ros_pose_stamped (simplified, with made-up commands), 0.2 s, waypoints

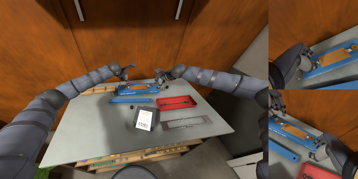R 628 -162 116, -2 21 -98, 99 10 0, 15, tips 15 26 124, 15 68 126, 6 43 74, -10 40 66, -22 39 59. L 687 49 110, 4 -30 -95, -99 -15 1, 16, tips 15 -25 124, 15 -68 125, 6 -44 74, -10 -40 66, -22 -39 60. Base. Head 0 43. Camera 133 0 546, 73 0 -68, 0 -100 0
right_pose: {position: {x: 0.6280, y: -0.1622, z: 0.1156}, orientation: {x: -0.667, y: -0.737, z: -0.069, w: 0.079}}
right_gripper: {position: 0.0147}
right_thumb: {thumb_x: 0.0150, thumb_y: 0.0259, thumb_z: 0.1244}
right_index: {index_x: 0.0147, index_y: 0.0681, index_z: 0.1258}
right_middle: {middle_x: 0.0061, middle_y: 0.0431, middle_z: 0.0738}
right_ring: {ring_x: -0.0102, ring_y: 0.0402, ring_z: 0.0662}
right_little: {little_x: -0.0217, little_y: 0.0390, little_z: 0.0594}
left_pose: {position: {x: 0.6867, y: 0.0492, z: 0.1104}, orientation: {x: 0.749, y: -0.645, z: 0.113, w: 0.103}}
left_gripper: {position: 0.0156}
left_thumb: {thumb_x: 0.0152, thumb_y: -0.0254, thumb_z: 0.1242}
left_index: {index_x: 0.0154, index_y: -0.0683, index_z: 0.1253}
left_middle: {middle_x: 0.0062, middle_y: -0.0436, middle_z: 0.0741}
left_ring: {ring_x: -0.0098, ring_y: -0.0401, ring_z: 0.0661}
left_little: {little_x: -0.0216, little_y: -0.0388, little_z: 0.0595}
base: {forward: 0.0000, left: 0.0000, turn_left: 0.000}
head: {pan: -0.001, tilt: 0.751}

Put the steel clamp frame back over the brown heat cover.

right_pose: {position: {x: 0.5871, y: -0.1940, z: 0.1143}, orientation: {x: -0.665, y: -0.742, z: -0.053, w: 0.065}}
right_gripper: {position: 0.0142}
right_thumb: {thumb_x: 0.0151, thumb_y: 0.0260, thumb_z: 0.1245}
right_index: {index_x: 0.0145, index_y: 0.0677, index_z: 0.1257}
right_middle: {middle_x: 0.0058, middle_y: 0.0429, middle_z: 0.0737}
right_ring: {ring_x: -0.0102, ring_y: 0.0402, ring_z: 0.0663}
right_little: {little_x: -0.0208, little_y: 0.0390, little_z: 0.0587}
left_pose: {position: {x: 0.6849, y: 0.0642, z: 0.1282}, orientation: {x: 0.749, y: -0.645, z: 0.112, w: 0.104}}
left_gripper: {position: 0.0150}
left_thumb: {thumb_x: 0.0153, thumb_y: -0.0250, thumb_z: 0.1242}
left_index: {index_x: 0.0151, index_y: -0.0675, index_z: 0.1253}
left_middle: {middle_x: 0.0061, middle_y: -0.0438, middle_z: 0.0743}
left_ring: {ring_x: -0.0098, ring_y: -0.0402, ring_z: 0.0663}
left_little: {little_x: -0.0214, little_y: -0.0388, little_z: 0.0595}
head: {pan: 0.001, tilt: 0.751}
